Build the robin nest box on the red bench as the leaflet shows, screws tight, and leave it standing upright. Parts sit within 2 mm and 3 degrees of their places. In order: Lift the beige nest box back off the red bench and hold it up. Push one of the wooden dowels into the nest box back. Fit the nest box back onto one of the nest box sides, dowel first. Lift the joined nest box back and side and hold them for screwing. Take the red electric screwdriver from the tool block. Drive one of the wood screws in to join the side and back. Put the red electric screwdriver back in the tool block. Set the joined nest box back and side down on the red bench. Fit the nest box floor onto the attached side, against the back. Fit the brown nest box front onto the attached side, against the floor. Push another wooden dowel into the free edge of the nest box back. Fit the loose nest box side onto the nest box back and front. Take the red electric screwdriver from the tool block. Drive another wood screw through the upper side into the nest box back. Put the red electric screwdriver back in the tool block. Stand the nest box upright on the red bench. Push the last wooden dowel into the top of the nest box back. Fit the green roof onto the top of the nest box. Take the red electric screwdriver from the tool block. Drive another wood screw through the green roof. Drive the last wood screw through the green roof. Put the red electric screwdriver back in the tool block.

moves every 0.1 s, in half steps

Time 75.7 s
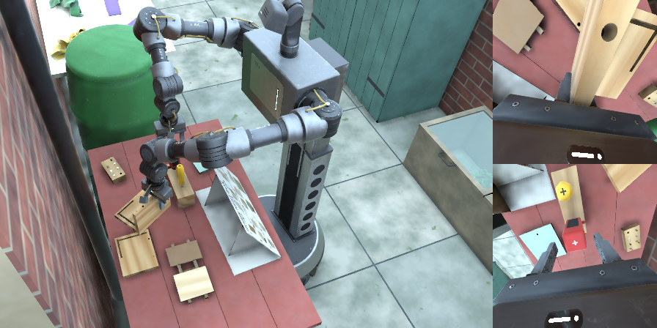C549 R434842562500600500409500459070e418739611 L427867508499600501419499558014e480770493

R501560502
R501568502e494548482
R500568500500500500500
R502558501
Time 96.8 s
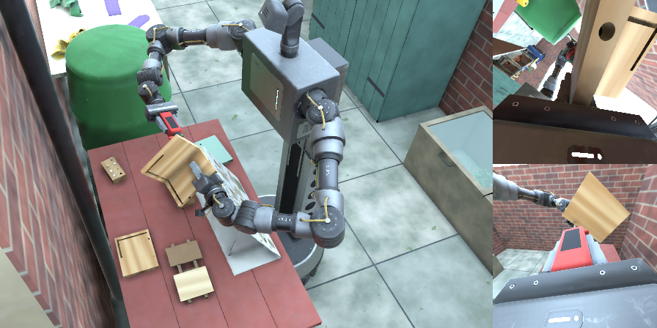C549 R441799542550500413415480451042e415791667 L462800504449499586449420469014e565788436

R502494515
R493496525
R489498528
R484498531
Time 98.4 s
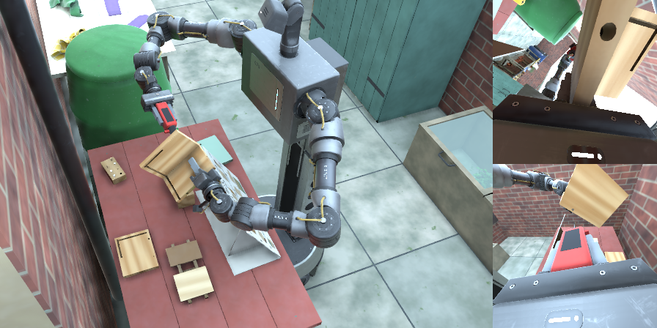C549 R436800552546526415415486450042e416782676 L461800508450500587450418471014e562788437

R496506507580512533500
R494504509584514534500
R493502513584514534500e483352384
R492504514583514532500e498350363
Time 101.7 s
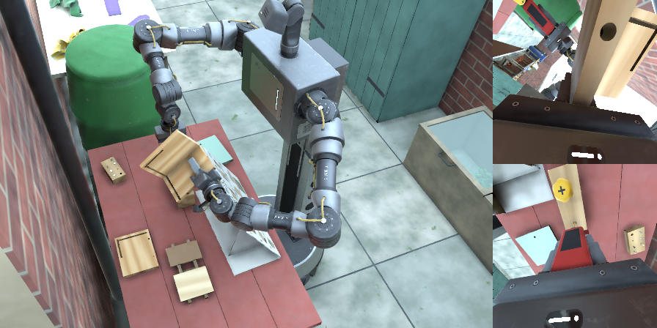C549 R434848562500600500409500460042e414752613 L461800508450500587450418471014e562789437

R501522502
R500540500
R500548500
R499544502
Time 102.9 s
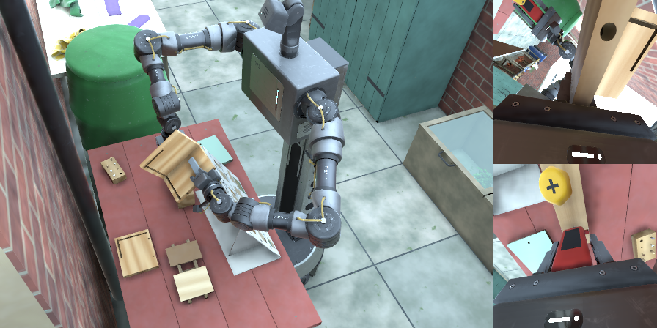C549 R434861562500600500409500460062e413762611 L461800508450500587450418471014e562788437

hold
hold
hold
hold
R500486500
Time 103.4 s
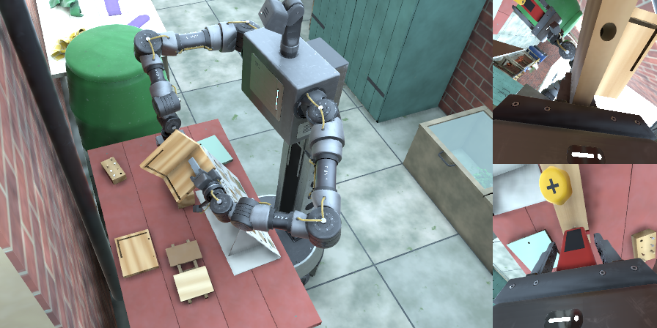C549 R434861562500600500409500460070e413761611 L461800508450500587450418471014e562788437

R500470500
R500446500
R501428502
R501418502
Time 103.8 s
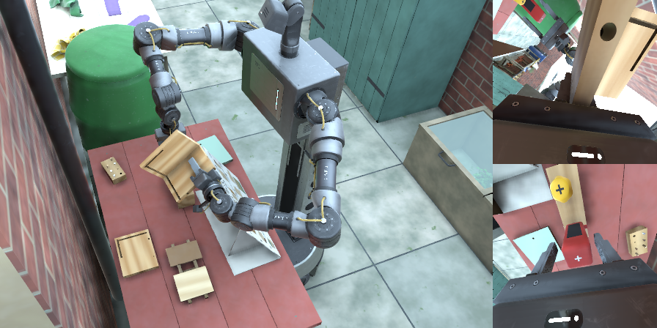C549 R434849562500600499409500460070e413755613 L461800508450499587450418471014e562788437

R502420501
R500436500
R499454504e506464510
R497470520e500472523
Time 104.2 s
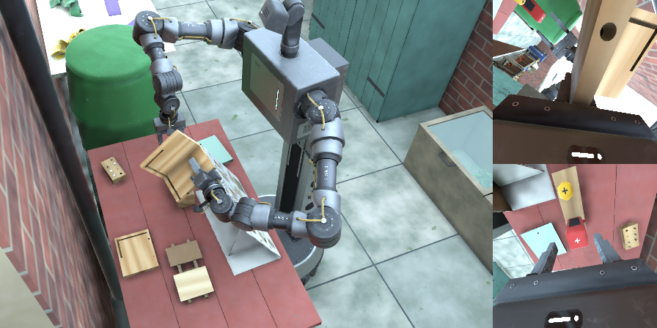C549 R434837563500600500409500460070e415745615 L461800508450499587450418471014e562789437

R493476542e496476540
R487468573
R482460601e492466601
R482462617e500454620
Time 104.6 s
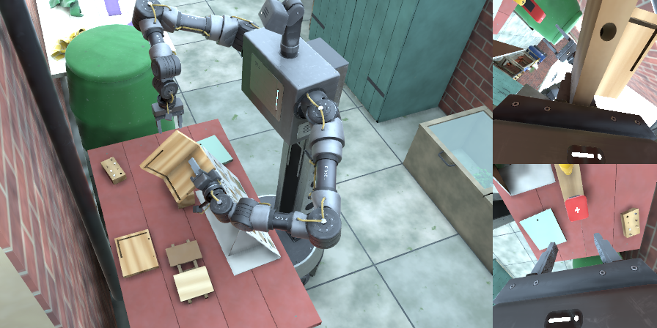C549 R431830578500600500409500460070e413739629 L461800508450499587450418471014e562788437

R482474624e508462622
R480490623
R482502617
R486508593
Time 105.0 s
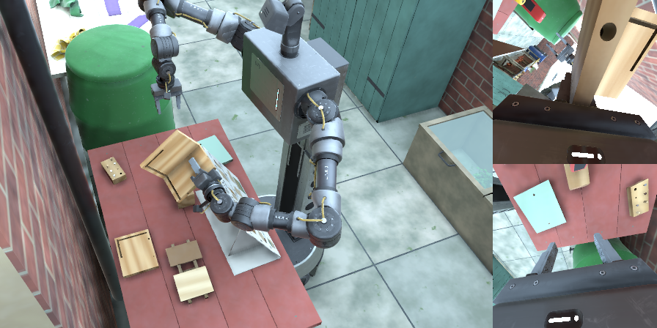C549 R428829602500600499409500460070e414736655 L461800508450499587451418471014e562788437

R489506567
R495504534
R499502512
hold
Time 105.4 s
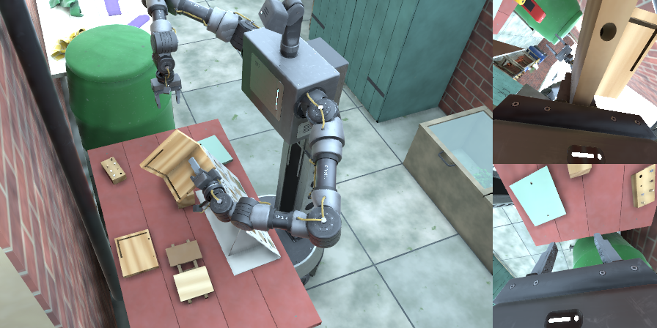C549 R427830609500600500409500460070e416738665 L461800508450500587450418471014e562788437

hold
hold
hold
hold
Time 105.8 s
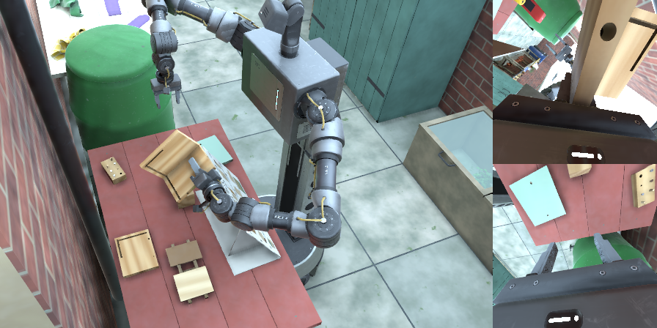C549 R426830609500600500409500460070e415738664 L461800508450500587450418471014e562788437

R500498500
hold
hold
hold
R499500502
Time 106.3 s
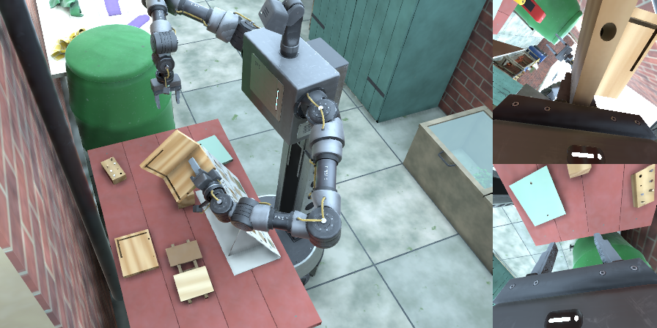C549 R426829609500600500409500460070e416738664 L461800508450500587450418471014e562788437

B500500492
B500500479
B500500463
L499498506 B500500451
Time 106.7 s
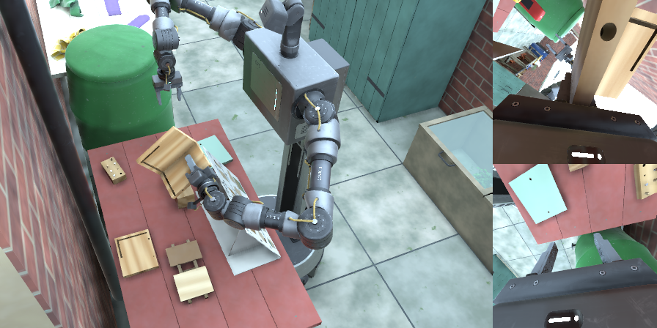C549 R428829616500600500406500465070e420738672 L456800513455499589449418474014e553788436

R499502506 L496498507 B500500439
R501500506 B500500432
B500500429
B500500430
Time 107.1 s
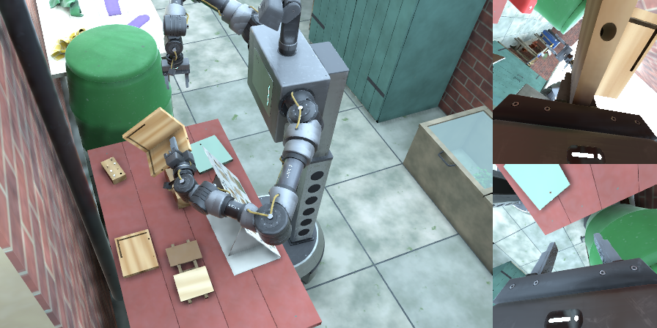C549 R434830641500600500401500484070e438738697 L442800534474500596445418485014e521789439

B500500433
B500500439
B500500448
R500500498 B500500461
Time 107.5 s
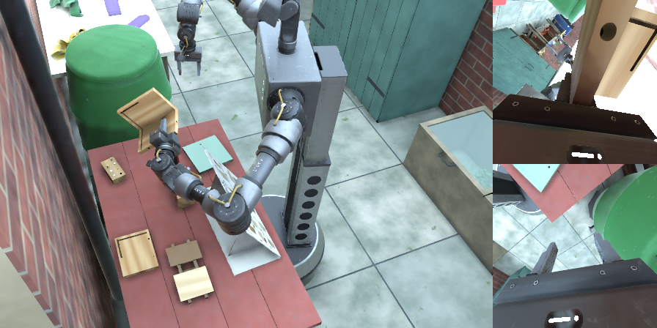C549 R445830661500600500400500503070e459738716 L432800555492500600443418495014e493789447

L502498498 B500500475
L503498495 B500500490
R501498494 L503498493
hold
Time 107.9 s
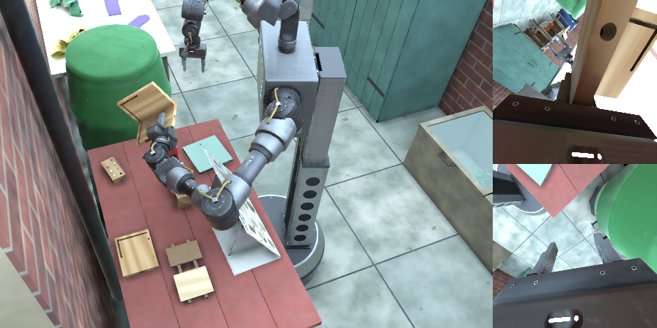C549 R448830666500600500400500507070e465738720 L431800560497500600443418498014e486788450

hold
hold
hold
L487496515498500500500
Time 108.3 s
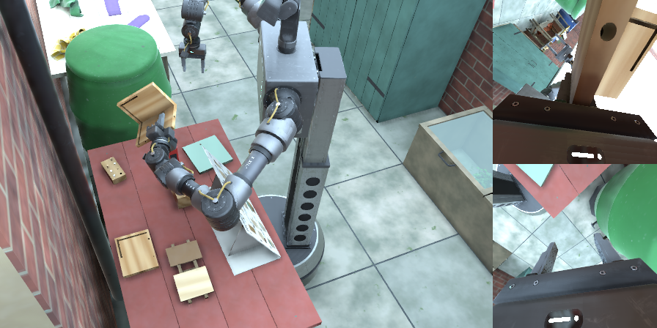C549 R448830665500600500400500507070e464738720 L431800560496500600443418498014e487788450

L471496532495502497500
L447494554491502496500
L429492574488504493500
L418490587486504493500
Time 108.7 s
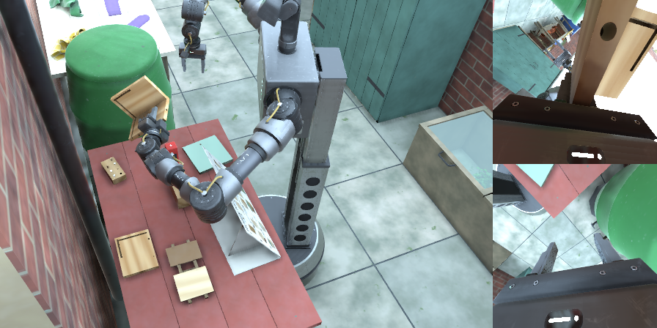C549 R448829665500600500400500507070e464738720 L422799569498505600440420503014e475788458

L415490592484504492500
L417490590482502492500
L423494584482502494500
L443518569476506493500
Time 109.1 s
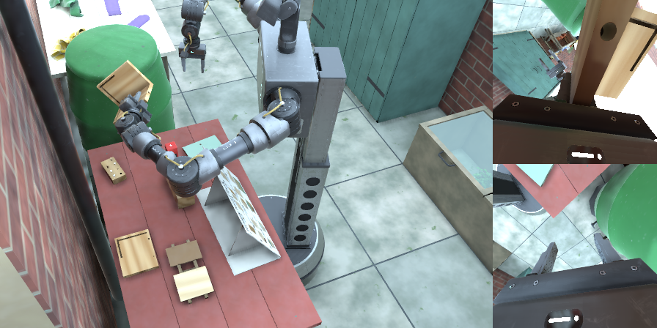C549 R448830665500600500400500507070e464738720 L405798588502518598435426515014e456781478

L467548549468508493500
L498586525457512494500e462446565
L522612507450514496500
L535628494442516499500
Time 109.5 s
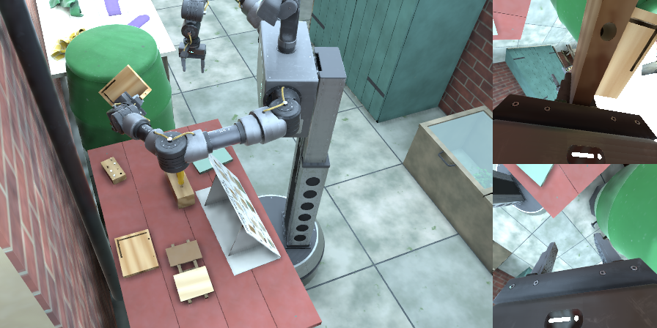C549 R448830665500600500400500507070e464738720 L402813595512544589433437540014e448771493

L538630489439516502500
L538632487436518507500
L536630487433518514500
L534628486433520520500
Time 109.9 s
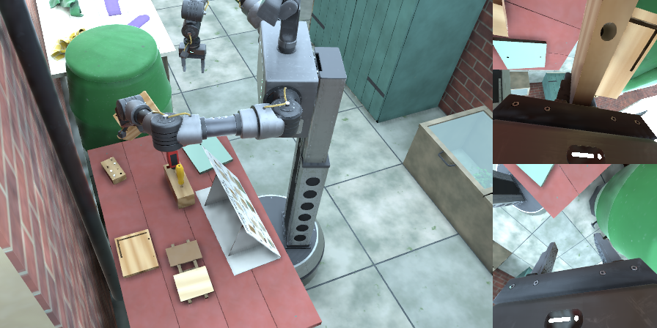C549 R448830665500600500400500507070e464738720 L410840592518578560442460571014e443765509

L533626484434520524500
Re500502500 L529620485435520528500e491500627
Re500504500 L527612485439518529500e501512633
L520588489451514526500
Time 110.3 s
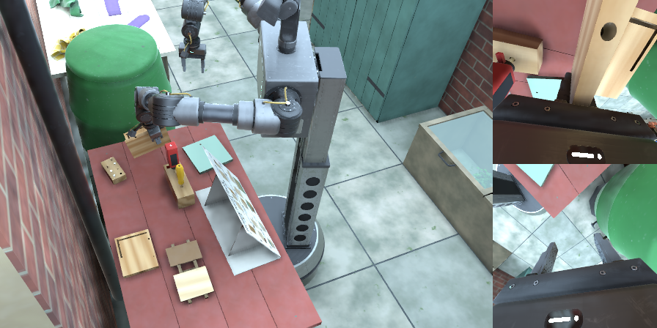C549 R448829665500600500400500507070e464738720 L416866589508598516457489590014e441765534

L513560493467510518500
Re500502500 L507536496484506510500e505532538
L503526497e500534510
L501532498500500502500e500536502
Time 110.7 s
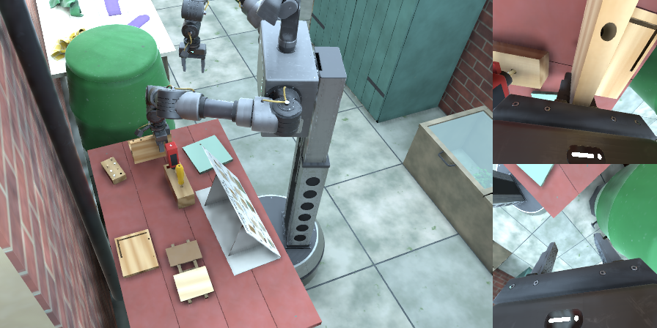C549 R448829666500600500400500507070e464739720 L417875588500600500463500593014e442771544

L501542498e501536506
L502546501
L499536502
L500528502e501534504
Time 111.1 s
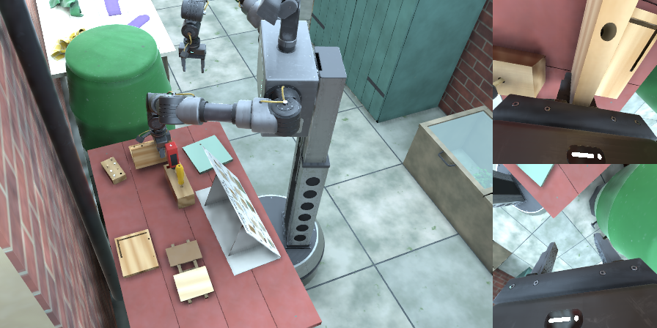C549 R448830665500600500400500507070e464739720 L417884588500600500462500593014e443778545

L502518500e500530498
L501512498
L500504498500500502500
L500502500
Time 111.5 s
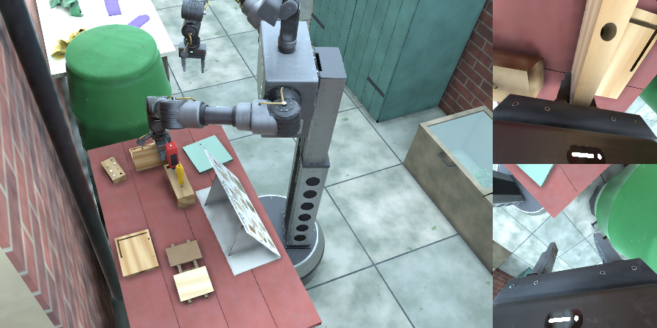C549 R448829665500600500400500507070e464739720 L417887588500600500462500593014e443782545

hold
hold
hold
hold
L500500500500500500525
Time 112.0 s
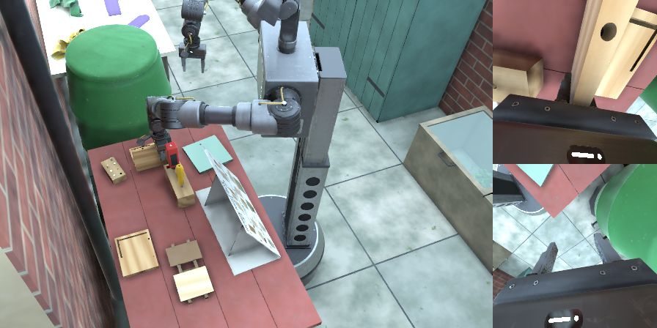C549 R448830665500600500400500507070e464739720 L417887588500600500462500593014e443782545

hold
hold
hold
hold
hold
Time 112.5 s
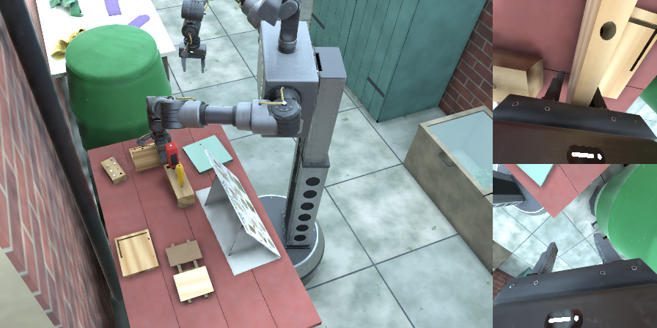C549 R448830665500600500400500507070e464739720 L417887588500600500462500593039e443782545

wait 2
L502486500
L502468500
L500444500
L500428498
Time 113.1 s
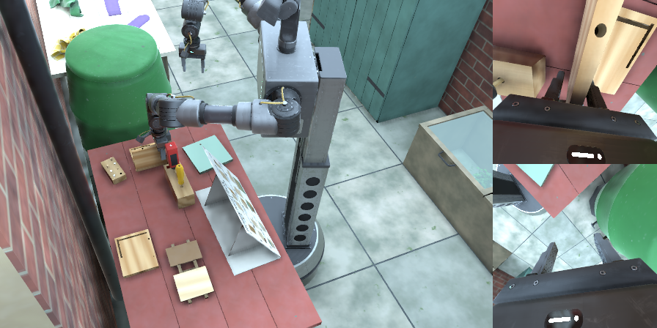C549 R448830665500600500400500507070e464739720 L417882588500600500462500593039e443778543

L500418500
L500418500
L500434500
L500448500
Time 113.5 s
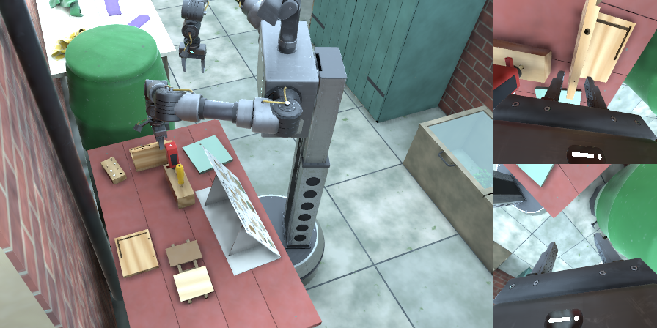C549 R448829665500600500400500507070e464739720 L417866588500600500462500593039e441767540

L500440500
L500422500
L502442500e503454495
L502476500
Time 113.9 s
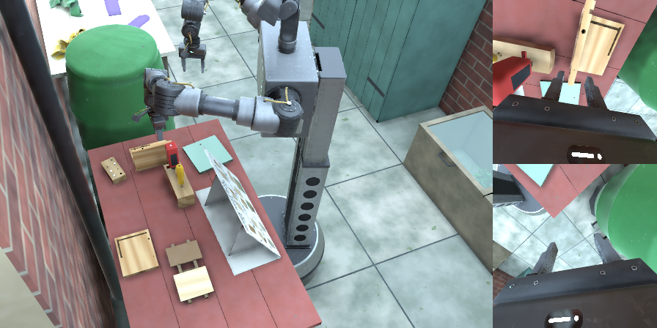C549 R448830665500600500400500507070e464739720 L417853588500600500462500593039e442758538

hold
hold
hold
hold
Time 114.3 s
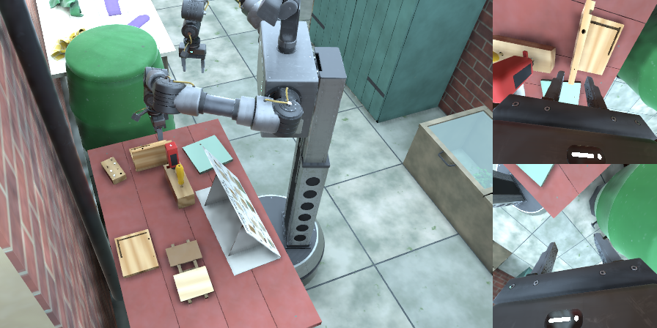C549 R448830665500600500400500507070e464739720 L417853588500600500462500593039e442757538

B500500503
B500500512
B500500526
R499500496 L499500496 B500500540
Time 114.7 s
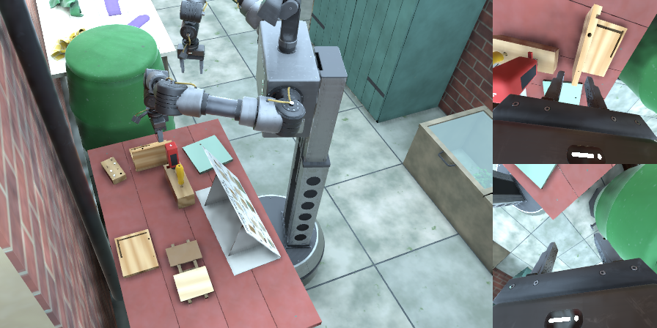C549 R445830662500600499400500504070e460739717 L418853584500600500459500591039e444757534

B500500551
R499498492 B500500561
L502498496 B500500567
B500500572
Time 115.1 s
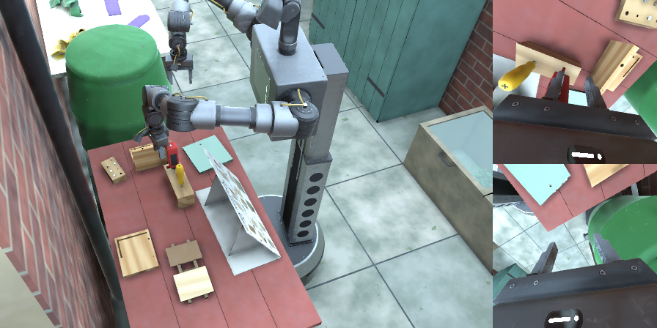C549 R435829641500600500401500486070e439739698 L422853559500600500443500582039e456757516

B500500574
B500500572
R500500500 B500500570
B500500564
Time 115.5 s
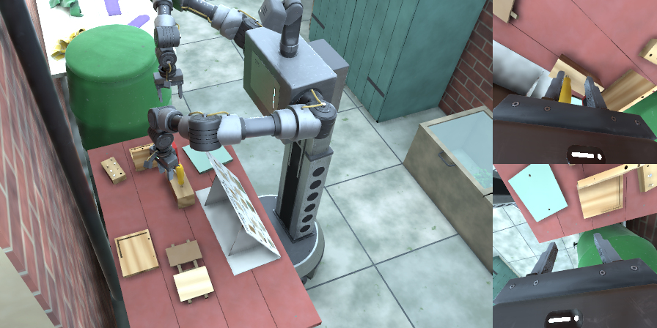C549 R427830614500600500407500464070e419739671 L433853531500600500427500568039e476757497

B500500555
B500500544
B500500531
R501500504 L499500504 B500500518
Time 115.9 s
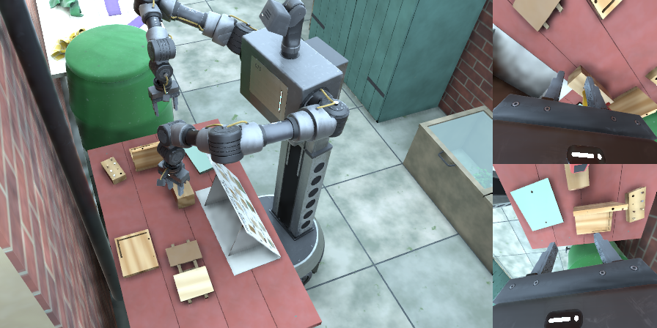C549 R426829597500600500412500452070e409739652 L443853515500600500418500557039e490757487

hold
R500500506 L498500506
hold
hold
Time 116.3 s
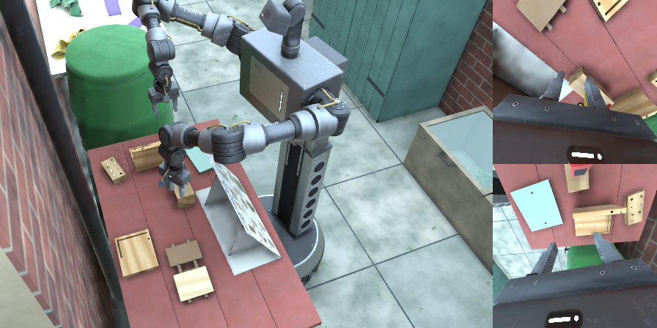C549 R426830596500600500413500451070e409739651 L443853515500600500417500556039e491757487

hold
hold
L506508479500504500540
L512516457500512500540
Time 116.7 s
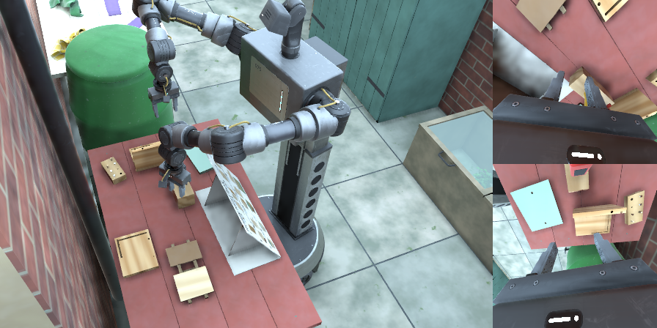C549 R426830596500600500413500451070e409739651 L443854514500600500418500557039e491757486

L521528425500520500540
L529538398500526500540
L534546380500528500540
L533546376500530500540
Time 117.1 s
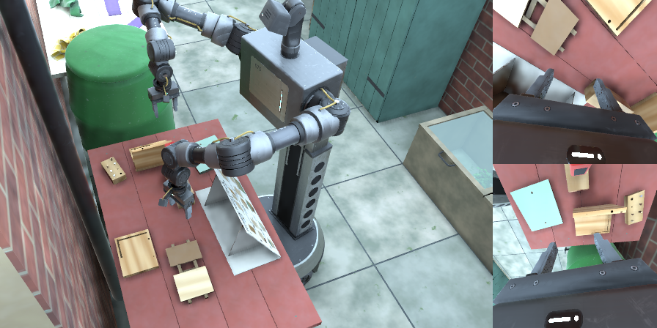C549 R426830596500600500413500451070e409739651 L448861496500600500428500570084e498760476

L532546378500530500500
L531544381500530500500e541532447
L531544381500530500500e543544452
L532544378499530502500e541546453
